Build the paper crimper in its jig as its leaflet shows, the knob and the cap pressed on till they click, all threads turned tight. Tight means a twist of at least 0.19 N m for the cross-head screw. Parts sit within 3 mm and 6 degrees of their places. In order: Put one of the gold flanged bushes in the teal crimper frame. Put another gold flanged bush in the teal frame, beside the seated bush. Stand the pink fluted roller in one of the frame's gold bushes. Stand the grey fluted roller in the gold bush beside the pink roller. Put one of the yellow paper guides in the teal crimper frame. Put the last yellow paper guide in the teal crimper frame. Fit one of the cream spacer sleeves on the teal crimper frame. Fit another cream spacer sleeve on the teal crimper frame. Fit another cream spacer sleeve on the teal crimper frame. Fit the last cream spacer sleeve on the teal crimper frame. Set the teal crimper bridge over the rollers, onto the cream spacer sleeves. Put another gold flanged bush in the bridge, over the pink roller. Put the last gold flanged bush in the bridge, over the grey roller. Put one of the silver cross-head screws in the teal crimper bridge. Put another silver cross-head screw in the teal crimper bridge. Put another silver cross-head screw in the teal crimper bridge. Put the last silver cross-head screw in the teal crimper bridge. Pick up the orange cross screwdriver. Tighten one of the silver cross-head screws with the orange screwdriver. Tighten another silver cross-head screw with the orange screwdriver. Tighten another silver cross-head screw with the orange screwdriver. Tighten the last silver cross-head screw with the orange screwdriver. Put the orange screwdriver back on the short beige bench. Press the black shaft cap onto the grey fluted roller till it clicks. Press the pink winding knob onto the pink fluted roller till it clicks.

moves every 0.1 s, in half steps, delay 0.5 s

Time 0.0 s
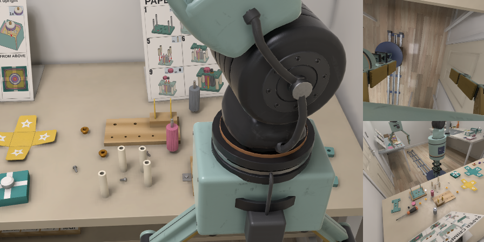C539 R513635335500600500600500505176e440460316

hold
B504500500
B515500500
B531500500
B545500500
B554500500
B556500500
B553500500
B545500500
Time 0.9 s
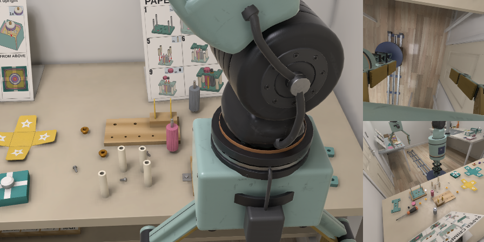C539 R513635341500600501600500505176e439460321

B533500500
B518500500
hold
hold
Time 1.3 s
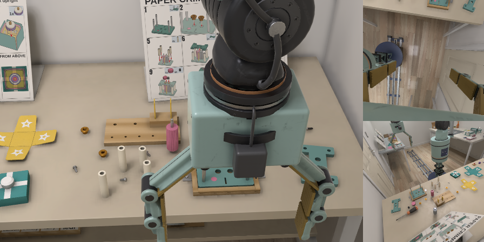C539 R512635363500600500600500505176e438460344

hold
hold
hold
R497492521502500501460
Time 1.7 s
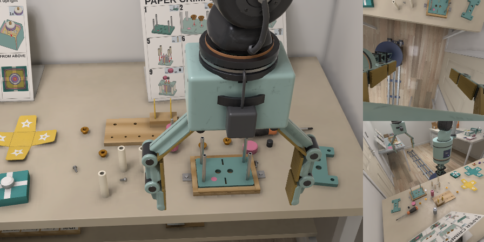C539 R512635373500600499600500505176e438460354

R491482546502500501460
R487468576504500500460
R484460593507500500460
R482456604509502501460
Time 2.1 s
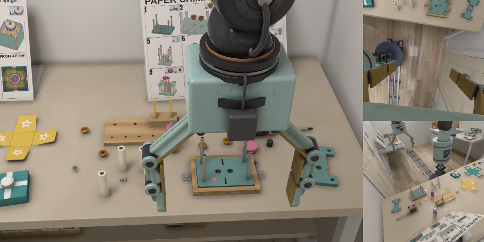C539 R512635372500600500600500505176e438460353

R482458608509502501460
R482458608508500502460
R483456606511500502460
R483456606512500503460
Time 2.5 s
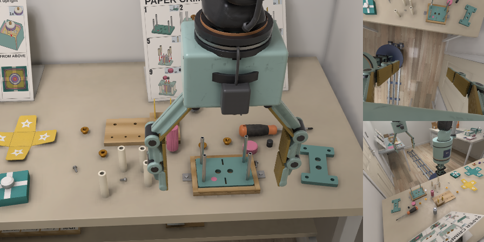C539 R509630385500600502600500505146e433459357

R483458606512500503460
R482458608511500502461
R482456608511502502500
R482456608511502502500
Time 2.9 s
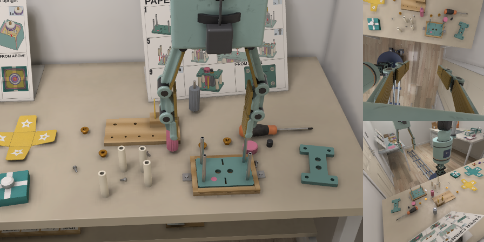C539 R506621407500600506600499504088e427457364

R483458606512500503500
R482458608513500501500
R483456606512500500500
R482456608511502502500
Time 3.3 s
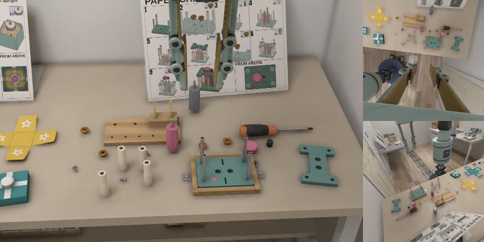C539 R502612429500599510600499503035e422457370

R484458609511500502500
R483458606511500502500
R482458604512500500500
R485466587511502502500
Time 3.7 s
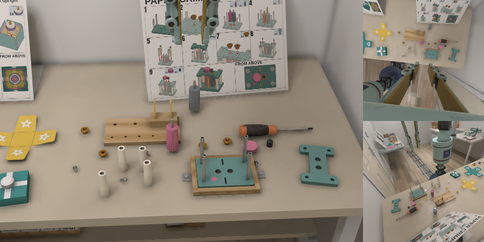C539 R498603450500599516600499502035e419457376

R490476564511500502500
R497488533
R498496511
hold
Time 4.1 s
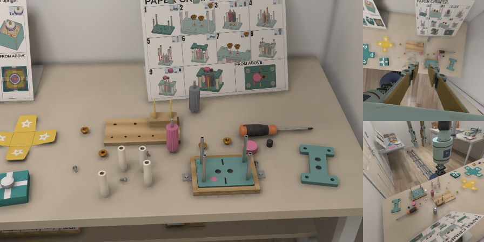C539 R495594472500598520600499502035e417459383

hold
hold
hold
R500506500e500506500
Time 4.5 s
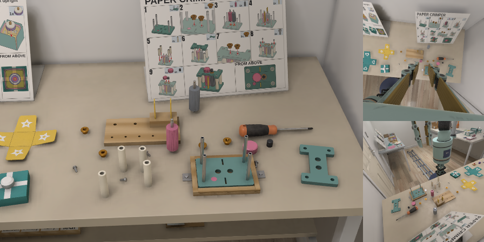C539 R493591481500597523600500502035e417459386

R500516500e500518500
R500530500e499530502
R500542500e501540503
R500552500e501544503
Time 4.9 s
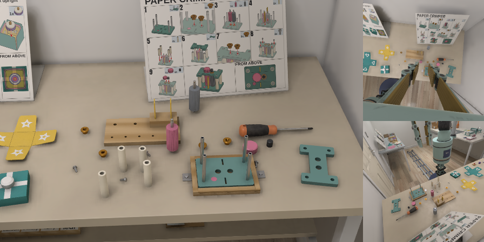C539 R493591481499597524600500502035e417459385

R500554500e502546504
R500548500e501544503
R500542500e500542500
R500542500e500542500
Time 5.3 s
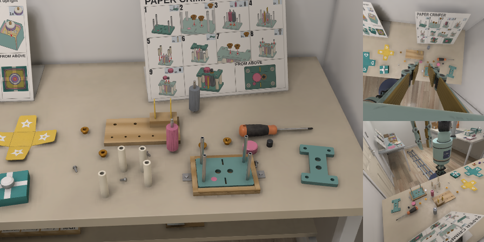C539 R493596481499597524600500502035e417464385

R500540500e498542499
R500542500e498544499
R500544500e498544499
R500546500e499544502
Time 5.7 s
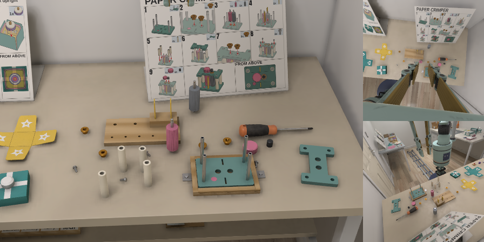C539 R493606481499597524600500502035e418474386

R500544500e499544502
R500542500e498544499
R500544500e498544499
R500542500e498544499
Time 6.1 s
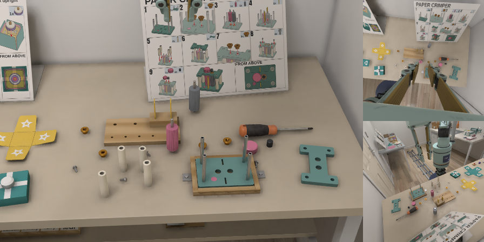C539 R494615481499597525600500502035e417483386

R500544500e500544500
R500544500e500544500
R500540500e498542499
R500530500e495540497
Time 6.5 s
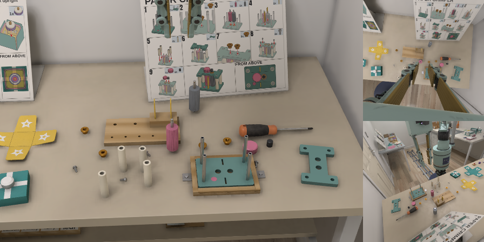C539 R493624481499597525600500502035e417492386

R498516499e497526498
hold
hold
hold
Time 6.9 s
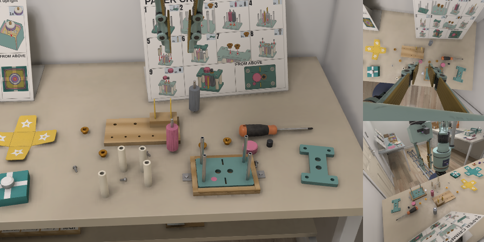C539 R494633481499597524600500502035e417501386

hold
hold
R507520504497500501500
R512542507494500499500
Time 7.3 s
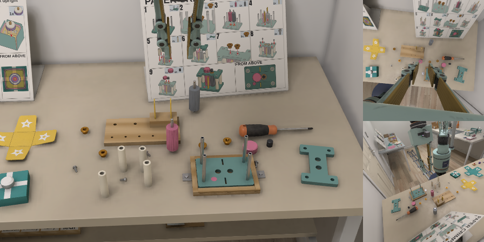C539 R493635481499597525600500502035e417504385

R521578515489500498500
R525596517487498499500
R532612521487498499500
R531612518487498499500
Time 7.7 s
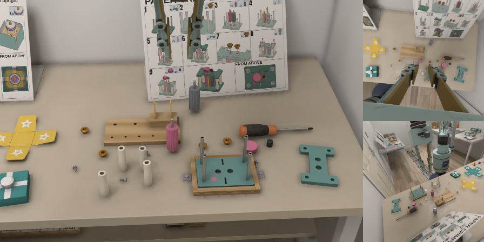C539 R494636481499597524600500502035e418504386

R528610519488498497500
R530612520488500497500
R526614518488500497500
R523612516489498496500
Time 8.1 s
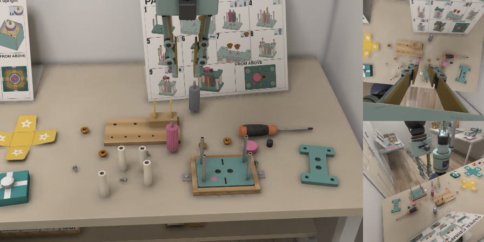C539 R499654484499599515600501503035e427513398

R521614512491498495500
R519608511493500496500
R512586507
R505560503499500497500
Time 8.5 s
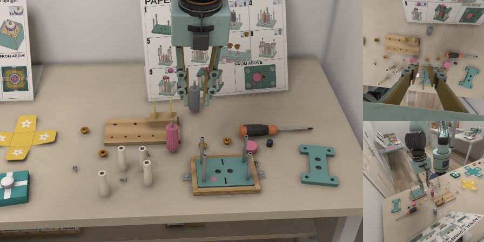C539 R505677488498600506600502504035e438527412

R500526500
hold
R500498500
hold
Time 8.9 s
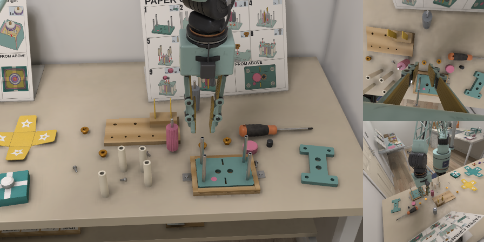C539 R508699490499600499600501504035e447541423

hold
hold
hold
hold
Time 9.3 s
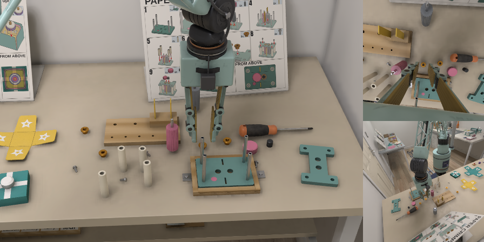C539 R508702490500600500600500504035e447542424

hold
R498518499
R497534501
R499540502
R499528502
R500516500
hold
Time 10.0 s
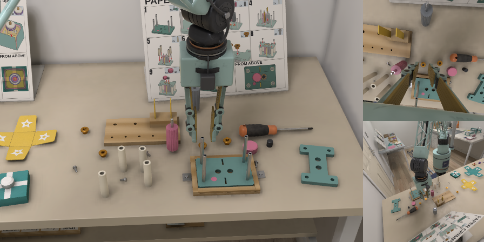C539 R508702490500600500600500504035e447542424

hold
R500498500500498500478
hold
R500500500500500500500
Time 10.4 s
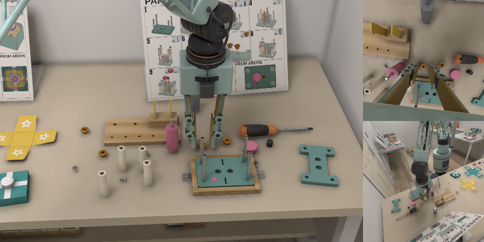C539 R508709490500600499600500504035e449546426

hold
hold
hold
hold
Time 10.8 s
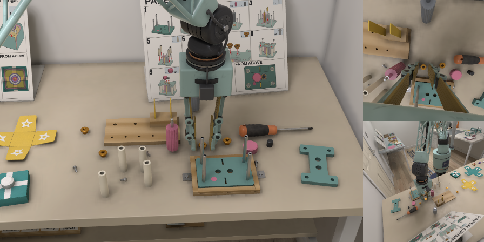C539 R508710490500600500600500505035e449546426

hold
R500482500
R500460500
R500432496
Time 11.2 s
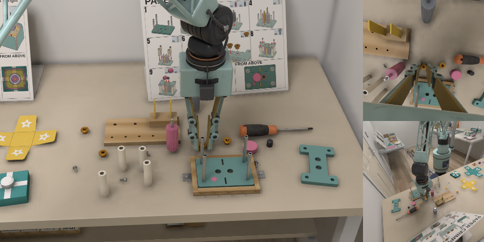C539 R508710490500600500600500505021e449546426

R503418490
R508402479
R512398465499500502490
R520412440
R528434419
R532470403
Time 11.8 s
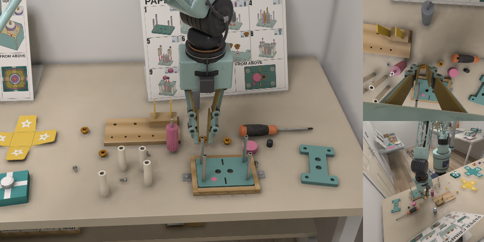C539 R508700490501600500600499505021e446539422

R531502405
R523544434
R511576467
R503594490
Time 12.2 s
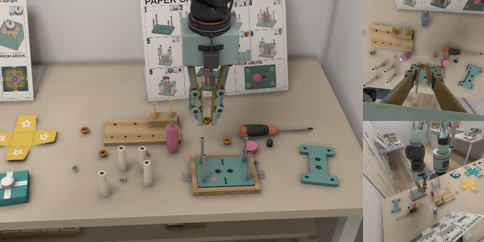C539 R511681481501600501600499505020e442528410

R499592497
R500572500
R500552500
R498526499
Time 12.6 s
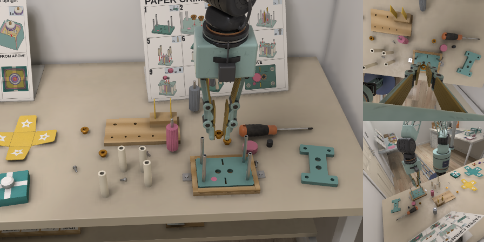C539 R517683465499600501600501505020e447528404

R498510499
hold
hold
hold
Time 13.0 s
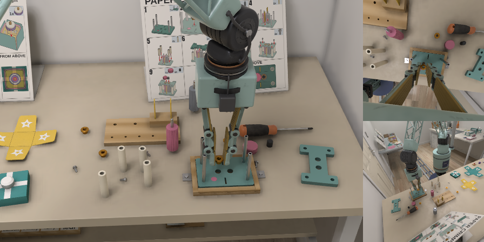C539 R517700464499600499600501505020e453535409

hold
R501508503
R501518503
R500522500
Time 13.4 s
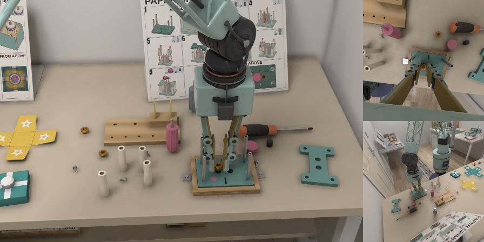C539 R517703464500600500600500505020e453535410

R500518500
R500508500
R500504500
hold
hold
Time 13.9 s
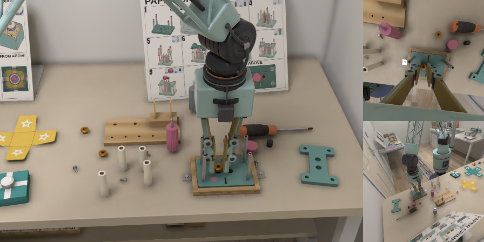C539 R517706464500600499600500505020e454537411

R500500500500500500510
hold
hold
hold
